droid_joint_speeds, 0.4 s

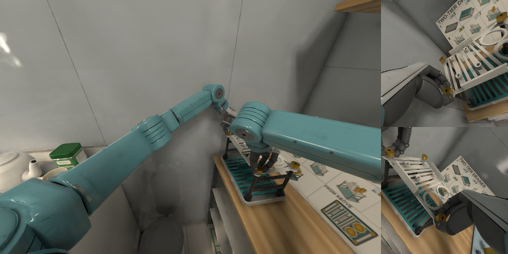R joints 115 -4 -95 77 69 -103 112, 558 29 186, 0 0 -100, 81 -58 0, 16, tips 15 30 124, 24 61 126, 6 62 125. L joints 96 20 -55 47 70 -72 -13, 729 183 186, 0 0 -100, -84 54 0, 17, tips 16 -30 124, 24 -62 125, 6 -62 125. Torso joints 209. Base. Head 34 29. Camera 186 50 508, 73 48 -49, 55 -83 0

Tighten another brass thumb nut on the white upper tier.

[0.01, 0.08, 0.01, 0.11, -0.03, 0.08, -0.14, 0.77, -0.004, -0.030, 0.007, 0.001, 0.020, 0.004, 0.000, 0.018, 0.005, 0.00, 0.02, -0.04, 0.12, -0.13, -0.01, 0.31, 0.77, 0.001, 0.022, 0.004, 0.002, -0.014, 0.002, 0.000, -0.016, 0.004, 0.000, 0.000, 0.000, 0.000, 0.00, 0.00]
